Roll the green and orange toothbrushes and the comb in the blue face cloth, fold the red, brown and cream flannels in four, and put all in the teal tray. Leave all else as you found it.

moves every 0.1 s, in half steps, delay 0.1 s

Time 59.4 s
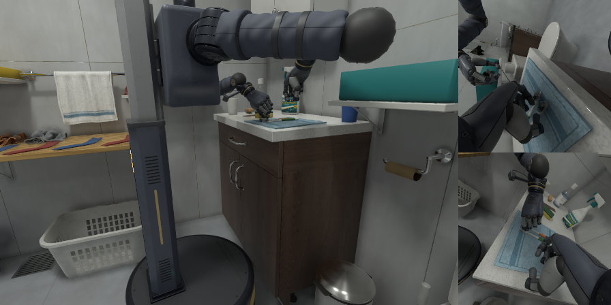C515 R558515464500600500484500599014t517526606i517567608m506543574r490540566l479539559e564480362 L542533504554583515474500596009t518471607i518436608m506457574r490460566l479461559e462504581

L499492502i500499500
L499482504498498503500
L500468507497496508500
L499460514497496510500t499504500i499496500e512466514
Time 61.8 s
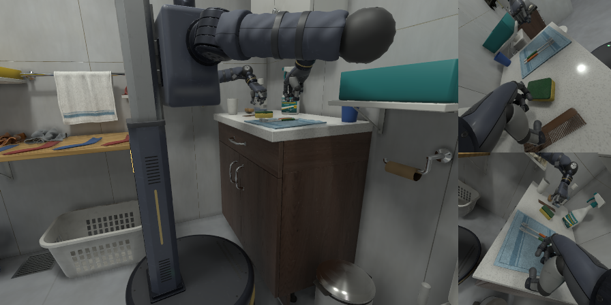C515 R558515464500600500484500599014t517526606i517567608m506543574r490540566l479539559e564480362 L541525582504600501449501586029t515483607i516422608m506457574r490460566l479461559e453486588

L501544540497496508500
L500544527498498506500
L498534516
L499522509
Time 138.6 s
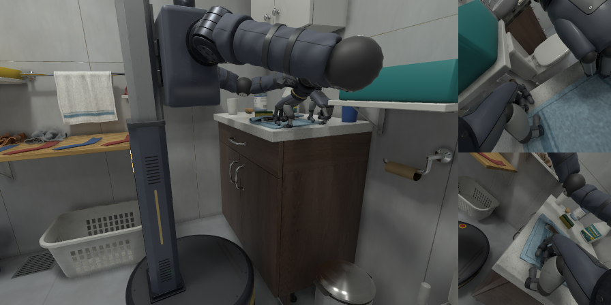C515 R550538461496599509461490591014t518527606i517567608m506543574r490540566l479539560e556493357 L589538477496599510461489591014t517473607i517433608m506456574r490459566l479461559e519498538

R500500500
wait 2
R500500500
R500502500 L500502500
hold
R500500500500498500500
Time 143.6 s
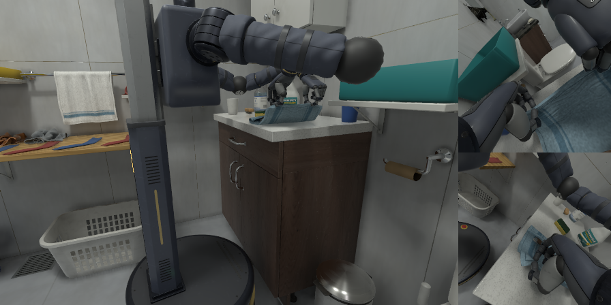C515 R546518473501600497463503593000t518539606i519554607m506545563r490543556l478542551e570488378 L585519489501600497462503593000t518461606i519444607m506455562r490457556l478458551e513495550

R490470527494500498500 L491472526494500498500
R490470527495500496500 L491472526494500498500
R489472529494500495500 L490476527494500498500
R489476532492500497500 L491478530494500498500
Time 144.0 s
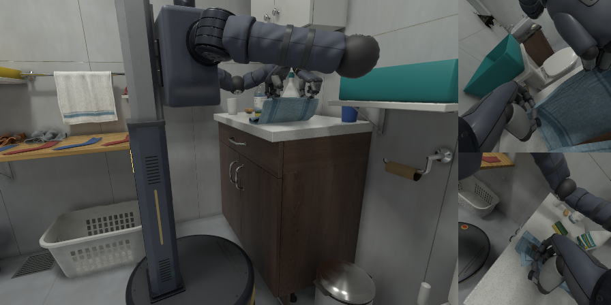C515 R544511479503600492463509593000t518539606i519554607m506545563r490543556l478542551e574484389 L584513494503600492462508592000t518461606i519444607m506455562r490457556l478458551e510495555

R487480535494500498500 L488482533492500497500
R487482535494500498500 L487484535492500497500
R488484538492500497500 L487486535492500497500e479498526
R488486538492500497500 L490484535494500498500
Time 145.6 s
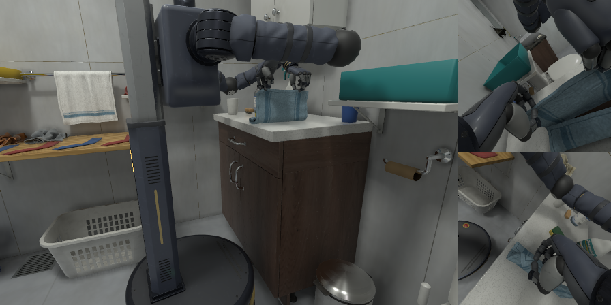C515 R539504493507598483464519591000t518539606i519554607m506545563r490543556l478542551e576477412 L579507508507598483463519591000t518461606i519444607m506455562r490457556l478458551e502495564

hold
hold
hold
L500500500498500499500
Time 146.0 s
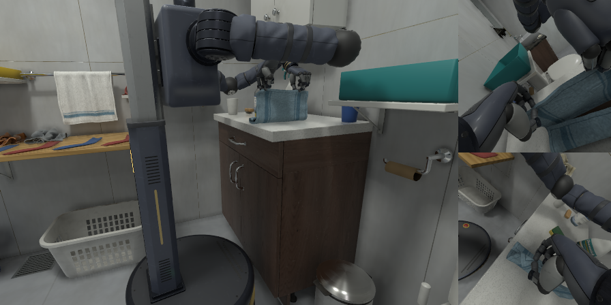C515 R539504493507598483464519591000t518539606i519554607m506545563r490543556l478542551e576477412 L579507508507598482463519591000t518461606i519444607m506455562r490457556l478458551e502495564

hold
hold
hold
hold
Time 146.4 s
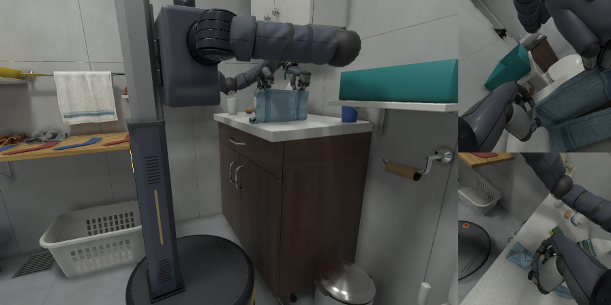C515 R539504494507598483464519591000t518539606i519554607m506545563r490543556l478542551e576477412 L579507508507598482463520591000t518461606i519444607m506455562r490457556l478458551e502496564

hold
hold
hold
hold
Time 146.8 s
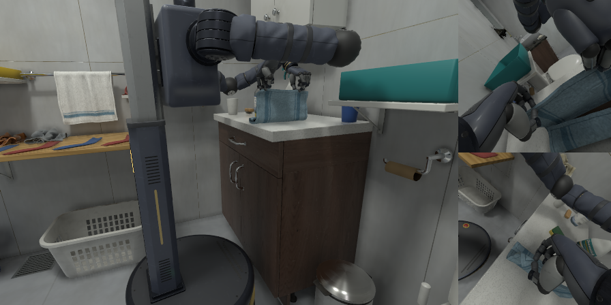C515 R539504493507598483464519591000t518539606i519554607m506545563r490543556l478542551e576477412 L579507508507598482463520591000t518461606i519444607m506455562r490457556l478458551e502496564

hold
hold
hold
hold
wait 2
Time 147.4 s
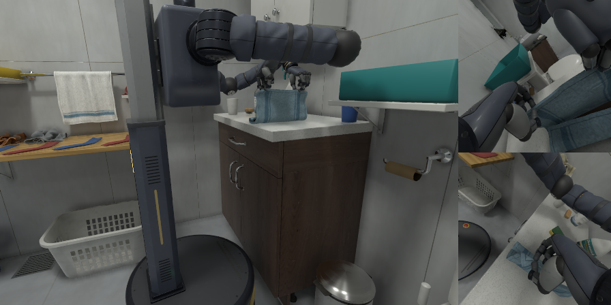C515 R539504493507598483464519591000t518539606i519554607m506545563r490543556l478542551e576477412 L579507508507598482463520591000t518461606i519444607m506455562r490457556l478458551e502496564

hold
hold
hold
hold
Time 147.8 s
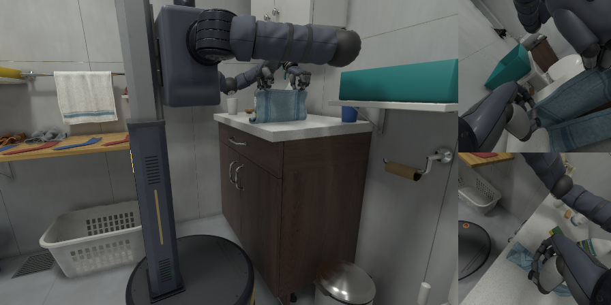C515 R539504493507598483464519591000t518539606i519554607m506545563r490543556l478542551e576477412 L579507508507598482463520591000t518461606i519444607m506455562r490457556l478458551e502496564

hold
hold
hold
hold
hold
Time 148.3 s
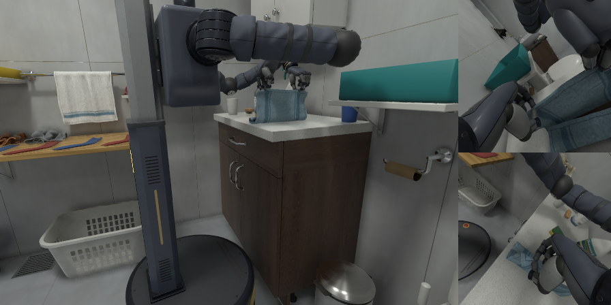C515 R539504493507598483464519591000t518539606i519554607m506545563r490543556l478542551e576477412 L579507508507598482463520591000t518461606i519444607m506455562r490457556l478458551e502496564

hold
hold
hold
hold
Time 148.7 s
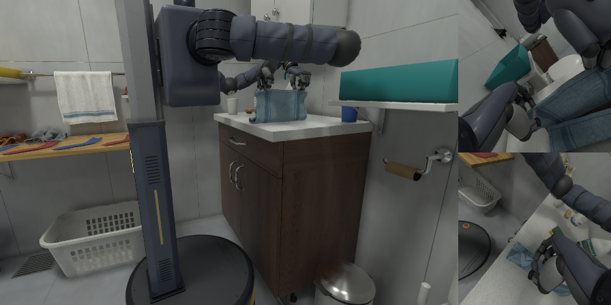C515 R539504493507598483464519591000t518539606i519554607m506545563r490543556l478542551e576477412 L579507508507598482463520591000t518461606i519445607m506455562r490457556l478458551e502496564

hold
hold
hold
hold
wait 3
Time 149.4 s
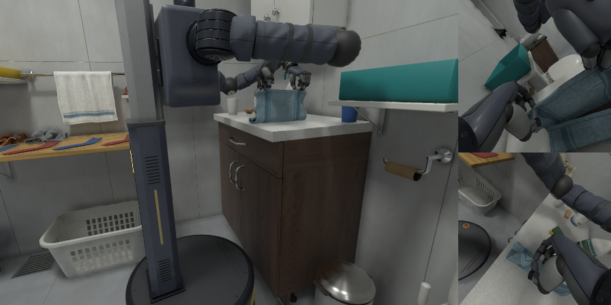C515 R539504493507598483464519591000t518539606i519554607m506545563r490543556l478542551e576477412 L579507508507598482463520591000t518461606i519444607m506455562r490457556l478458551e502496564

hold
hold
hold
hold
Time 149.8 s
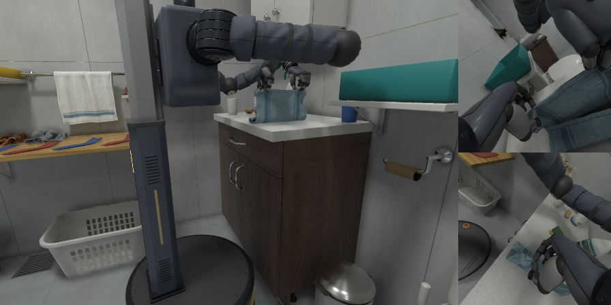C515 R539504493507598483464519591000t518539606i519554607m506545563r490543556l478542551e576477412 L579507508507598482463520591000t518461606i519445607m506455562r490457556l478458551e502496564

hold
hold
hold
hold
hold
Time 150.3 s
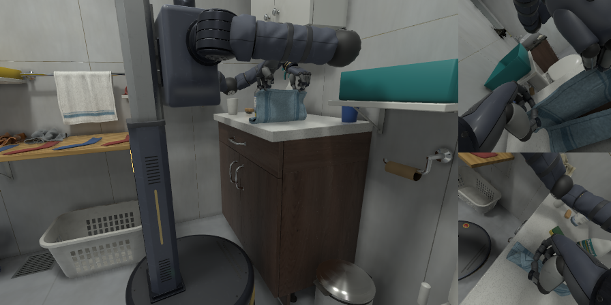C515 R539504493507598483464519591000t518539606i519554607m506545563r490543556l478542551e576477412 L579507508507598482463520591000t518461606i519444607m506455562r490457556l478458551e502496564

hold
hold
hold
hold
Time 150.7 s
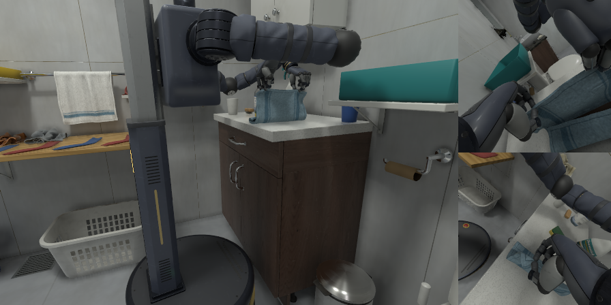C515 R539504493507598483464519591000t518539606i519554607m506545563r490543556l478542551e576477412 L579507508507598482463520591000t518461606i519444607m506455562r490457556l478458551e502496564

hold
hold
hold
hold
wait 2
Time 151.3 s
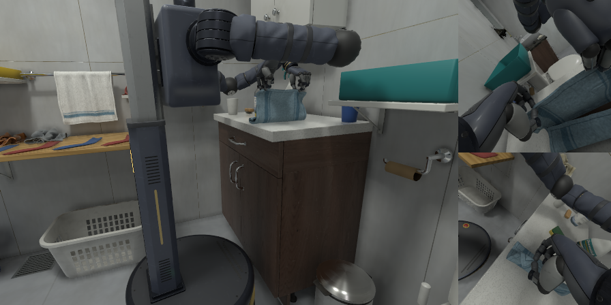C515 R539504493507598483464519591000t518539606i519554607m506545563r490543556l478542551e576477412 L579507508507598482463520591000t518461606i519444607m506455562r490457556l478458551e502496564

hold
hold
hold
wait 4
R498502503497500500500 L498500503
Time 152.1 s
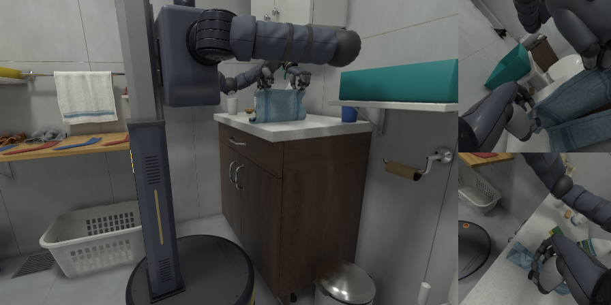C515 R539504493507598483464519591000t518539606i519554607m506545563r490543556l478542551e576477412 L579507508507598482463520591000t518460606i519445607m506455562r490457556l478458551e502496564

R496502509 L496502509498500499500
R493504520496500499500e499488526 L494504518497500498500
R490508527494500498500 L491506526494502498500
R487510532492500497500 L489510532492502497500
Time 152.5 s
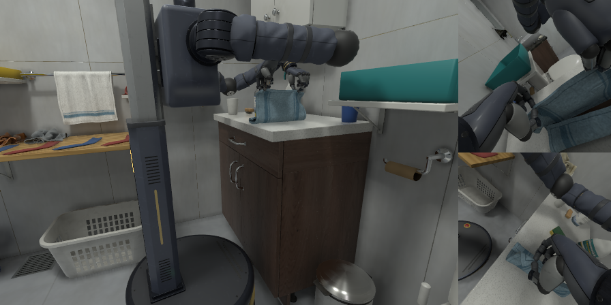C515 R538505496508598480464522591000t518539606i519554607m506545563r490543556l478542551e576475417 L578507511508598480463522591000t518460606i519445607m506455562r490457556l478458551e499497566

R487510535494500495500 L487512535492500497500
R486514537494500495500 L487512535492500497500
R486516537492500497500 L488512533492500497500
R488518533492500497500 L489518532492500497500
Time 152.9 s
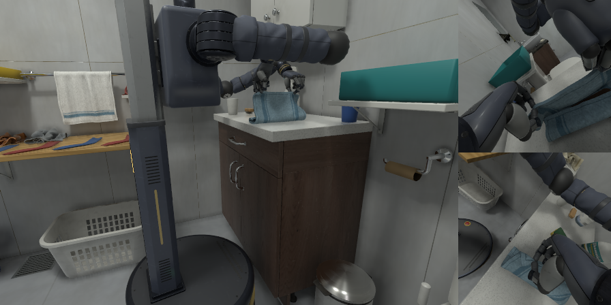C515 R534508505510596473464529589000t518539606i519554607m506545563r490543556l478542551e574474428 L575510519511596474465529589000t518460605i519445607m506455562r490457556l478458551e493501569

R489522529492500497500 L491524530492500497500
R490528527492500497500 L491526526494500498500
R489530526492500497500 L492528524494500498500
R489530526492500497500 L492528524492500497500
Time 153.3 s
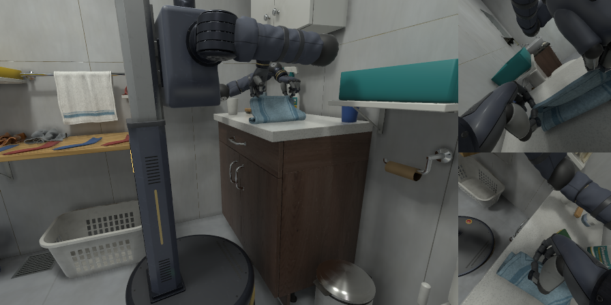C515 R532514511512594467465535587000t518539606i519554607m506545563r490543556l478542551e571475437 L573516525513594468465534587000t518460605i519445607m506455562r490457556l478458551e488505570

R490532525492500497500 L492530524494500498500
R492534521492500497500 L493534520494500498500
R493536517494500495500 L494534515
R495536514495500496500 L495536514497500498500e486510499
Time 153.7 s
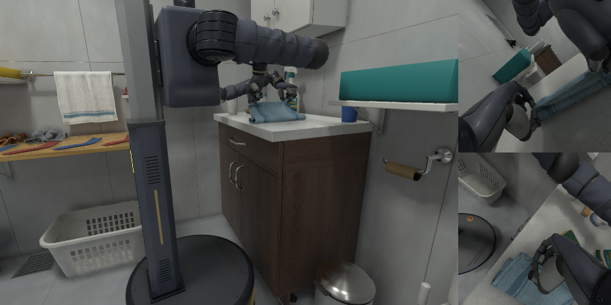C515 R530522516515591461466541584000t518539606i519554607m506545563r490543556l478542551e567477444 L572523529515592464466539586000t518460605i519445607m506455562r490457556l478458551e484509570

R497538510494500498500 L497538510e488508499
R497540508 L498540506
R499540504 L498536503
R500534500 L500532500502500501500
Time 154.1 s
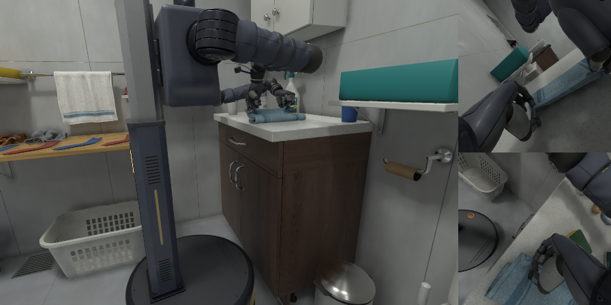C515 R530529518516590459466544583000t518539606i519554607m506545563r490543556l478542551e565481446 L571530531515592463466540585000t518460605i519445607m506455562r490457556l478458551e482511569

R500528497503500500500 L501526498
R500520497504500501500 L501518496502500501500
R500514497 L500510497503500502500
L500504500
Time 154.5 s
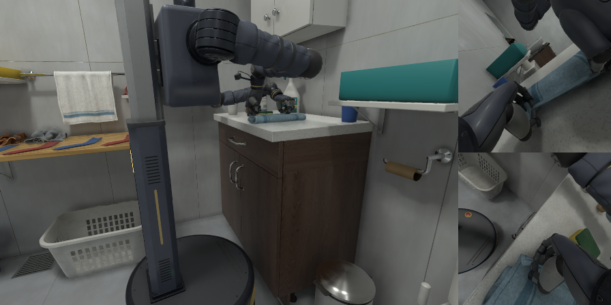C515 R530535517515591460466543584000t518539606i519554607m506545563r490543556l478542551e565484445 L571536531514592465466538586000t518460605i519445607m506455562r490457556l478458551e482512568

hold
hold
hold
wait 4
R500494500 L498496499
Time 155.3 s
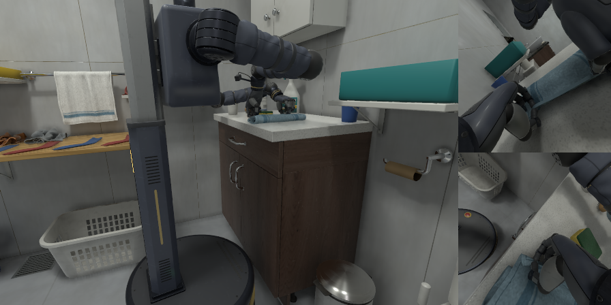C515 R530535517515591460466542584000t518539606i519554607m506545563r490543556l478542551e565484445 L571536531514593465466538586000t518460605i519445607m506455562r490457556l478458551e482512568

R500486500 L498490499
R499476502 L499478502
R500466500 L499466502
R501456496503500500500 L500458497
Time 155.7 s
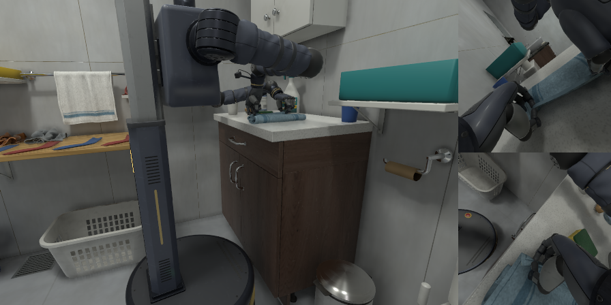C515 R530529517515591461466542584000t518539606i519554607m506545563r490543556l478542551e566481445 L571530531514593465465538586000t518460605i519445607m506455562r490457556l478458551e483511569

R503450490506500502500 L501454491
R504450484506500502500e514472481 L503452485503500500500i501507497
R506452482506500502500 L507452480504500501500
R508454476506500502500 L508456476
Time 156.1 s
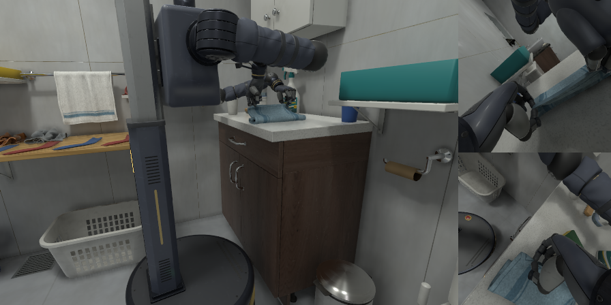C515 R531518514514593466466537586000t518539606i519554607m506545563r490543556l478542551e569476441 L572520528514593467465536587000t518460605i519445608m506455562r490457556l478458551e485507570

R509458470505500504500 L508460471502502501500
R511462468505500504500 L509462470503500502500
R511462468505500504500 L509462470503500502500
R509460477 L508464476
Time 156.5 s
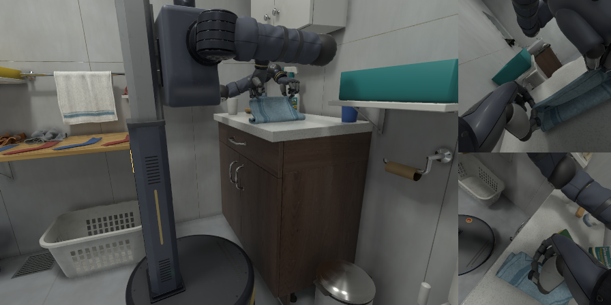C515 R533511508512594469465533588000t518539606i519554607m506545563r490543556l478542551e572473433 L574512522512594469465534588000t518460606i519445608m506455562r490457556l478458551e490503569

R504462488 L505468486503500500500
R495476511498500499500 L498480506e501484508
R488494531 L491498523
R486514539496500499500 L489514532
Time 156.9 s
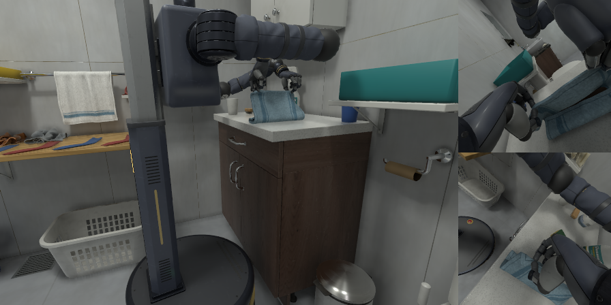C515 R532506509512594469465533588000t518539606i519554607m506545563r490543556l478542551e571470435 L574508522513595470465532588000t518460605i519445608m506455562r490457556l478458551e491501570

R488530538494500498500 L489528532
R489538532495500496500 L491534530
R491538530497500498500 L491536530
R489540529496500499500e485510528 L490538527
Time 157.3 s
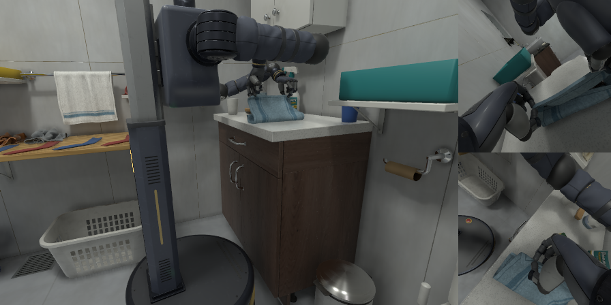C515 R530514518514592465466538586000t518539606i519554607m506545563r490543556l478542551e568473444 L571516530513594470465533588000t518460605i519445608m506455562r490457556l478458551e487503572

R490544527497500498500e486498527 L491540523
R494546523495500496500e487488525 L493542520502500501500
R496548516495500496500e488500521 L496546516
R496548512497500498500 L496546512502500501500
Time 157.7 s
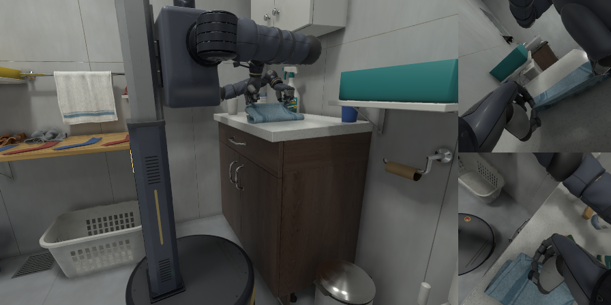C515 R528524522516591461466542584000t518539606i519554607m506545563r490543556l478542551e564472449 L570526534512595470465532588000t518460605i519445608m506455562r490457556l478458551e483507572

R496548509497500500500 L497546508504500501500
R499546502 L499542502506500502500
R501538496 L500534497506500502500
R501526496503500500500 L501522496
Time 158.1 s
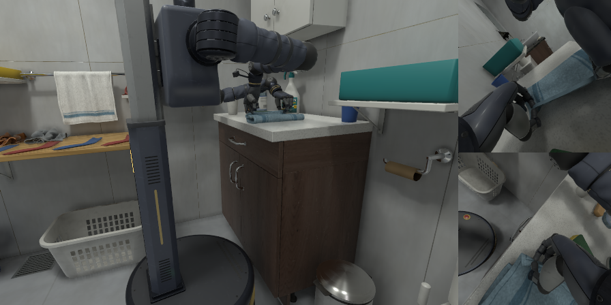C515 R528533523516590460466543584000t518539606i519554607m506545563r490543556l478542551e563478450 L569534535511596473465529589000t518460606i519445608m506455562r490457556l478458551e482509571

R500516497e501522491 L501512498
L500506500502500501500
R500502500
hold
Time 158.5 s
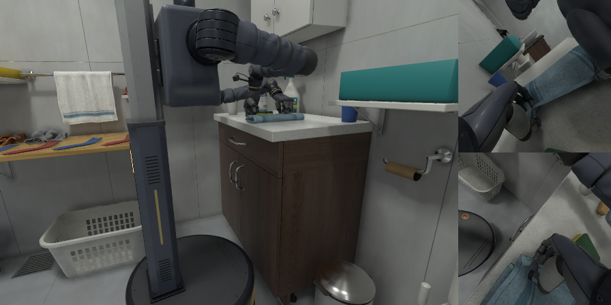C515 R528535523516591461466542584000t518539606i519554607m506545563r490543556l478542551e563481450 L569536535510596474465528589000t518460606i519445608m506455562r490457556l478458551e482509570

hold
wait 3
R502494497502500501500 L502494497
R503488492 L502488494
R506478485504500501500 L504480488
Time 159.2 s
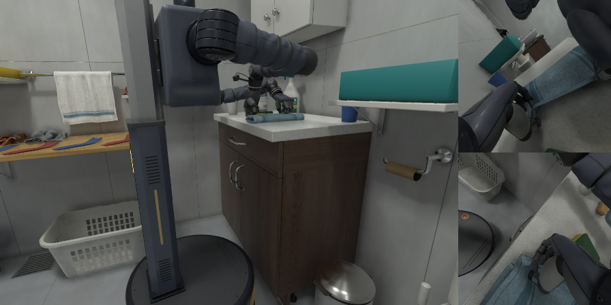C515 R529534522515591461466542584000t518539606i519554607m506545563r490543556l478542551e564480449 L570534534510596474465528589000t518460606i519445608m506455562r490457556l478458551e483509570

R506470477506500502500 L504472484
R509462474508500503500 L506462477
R510456473509500504500 L506458475
R512456469509500504500 L509458474
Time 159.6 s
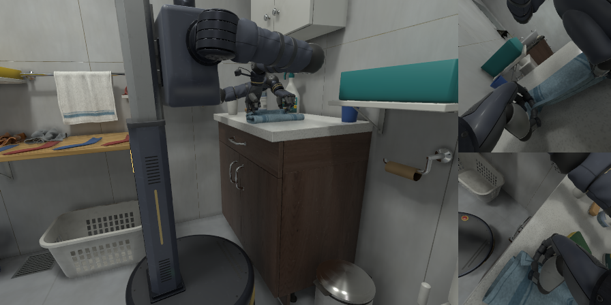C515 R530527518514593466466537586000t518539606i519554607m506545563r490543556l478542551e568478441 L571528531510596475465528589000t518460606i519445608m506455562r490457556l478458551e485507570

R512458469508500503500 L509460474
R512460467508500503500 L509462470
R512464462509500504500 L510466465e517484497
R515470459509500504500 L512470459
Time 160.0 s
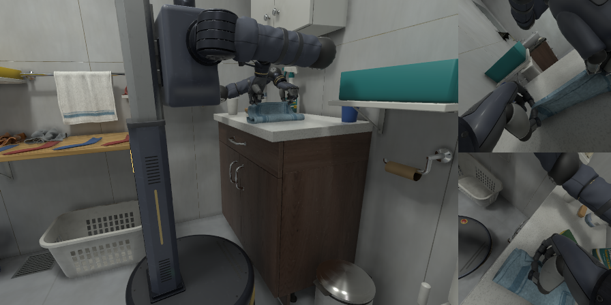C515 R533517510511596474465528589000t518539606i519554607m506545563r490543556l478542551e573476431 L573519523510596475465527589000t518460605i519445608m506455562r490457556l478458551e489504569

R517474456509500504500 L513472458502498501500
R517474453509500504500 L514474456
R517474453509500504500e512492435 L514476456503500500500
R516476454509500504500e508498437 L514476456
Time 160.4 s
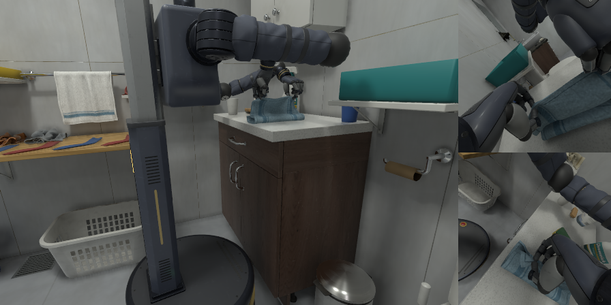C515 R536512501508598480464521591000t518539606i519554607m506545563r490543556l478542551e576475417 L576514515510596476464526589000t518460606i519445608m506455562r490457556l478458551e495501567

R516478454509500504500e506502433 L514480456503500500500
R516490454509500504500 L514488456503500502500
R517498456511500505500 L514498456506500502500
R516510454511500505500 L514510456508500503500
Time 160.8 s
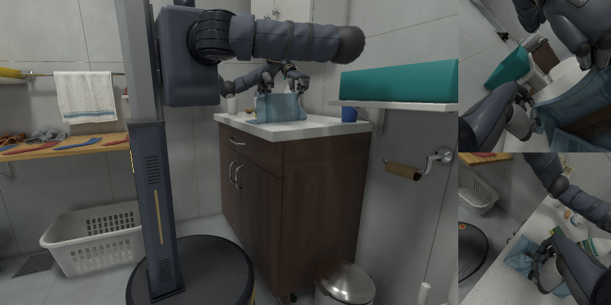C515 R540509490505599489464512592000t518539606i519554607m506545563r490543556l478542551e576477402 L580511504509597479464523590000t518460605i519445608m506455562r490457556l478458551e502499562

R516520454513500507500 L515516459509500504500
R516526454513500507500 L515522459512500504500
R517528456513500507500 L513526458512500504500
R516528454512500504500 L513526458510500503500
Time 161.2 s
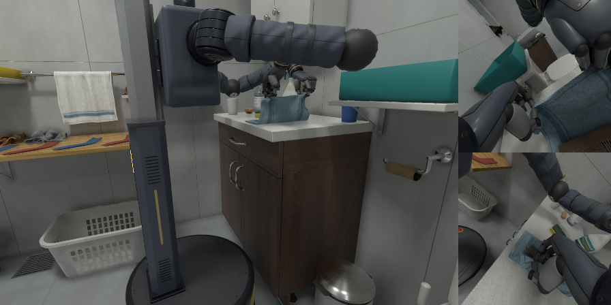C515 R543513482501600498463502593000t518539606i519554607m506545563r490543556l478542551e573484384 L583515497506599486463515592000t518460606i519445608m506455562r490457556l478458551e508498556

R514530456512500504500 L515526459510500503500
R514534461513500507500i501493497 L512530462511500505500
R513538465513500507500 L510534465511500505500
R513540468512500504500 L509538470512500504500
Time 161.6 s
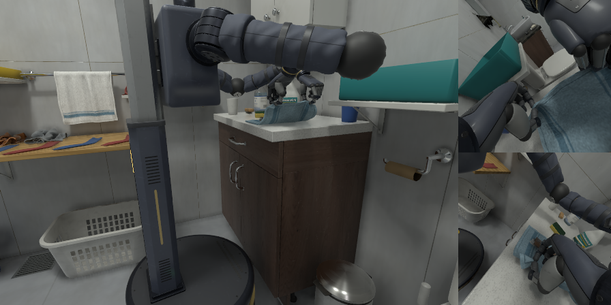C515 R546520473497600508463491593000t518539606i519554607m506545563r490543556l478542551e565488369 L585521488502600494463506593000t518460606i519445608m506455562r490457556l478458551e513497549

R511542471512500504500t501508496 L510540473512500504500
R509544470511500505500 L509542474510500503500
R511546471511500505500 L509542474510500503500
R510542475509500504500 L508538476510500503500
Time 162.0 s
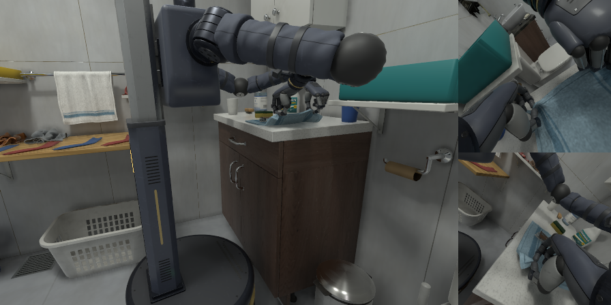C515 R549531466493598518464481591000t518539606i519554607m506545563r490543556l478542551e558491358 L588531482499600504463496593000t518460606i519445608m506455562r490457556l478458551e516498543

R508534479508500503500 L507530480509500504500t501493496
R505524486506500502500 L505522486506498502500
R503514492504500501500 L501514491504500501500
R501506496
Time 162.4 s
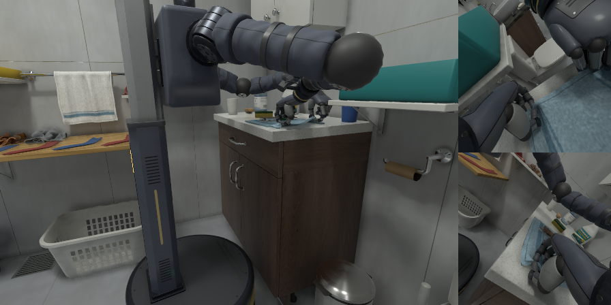C515 R550537463491597523464476590000t518539606i519554607m506545563r490543556l478542551e554492353 L589537479496599509463490592000t518460606i519445608m506455562r490457556l478458551e518498538

hold
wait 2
Rt501504498i501497498m500500502r500499502l500499501 Lt500497498i501503498m500500502r500501502l500501501
Rt500496500i500505499m500499507r500498506l501499503 L500500500t500505500i500496500m500501506r500502506l501501503
Rt500491501i499510500m500500507l501498507 Lt500510502i499491500m500503508l501503506
